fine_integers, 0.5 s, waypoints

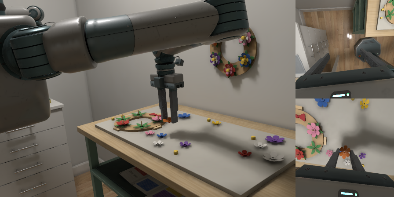R 515 -199 86, 0 -1 -100, -7 -100 1, 43. L 353 474 274, 0 0 -100, 0 -100 0, 128. Base. Camera -174 -881 401, 64 73 -23, 74 -67 -9
51478,-19881,8643,31344,-1107,-53,4307,35289,47441,27379,31411,-1,-38,12800,0,0,0

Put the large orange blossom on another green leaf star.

55916,-5775,8631,31387,-1111,79,3786,35282,47490,27361,31406,1,-30,12800,-1,16,4
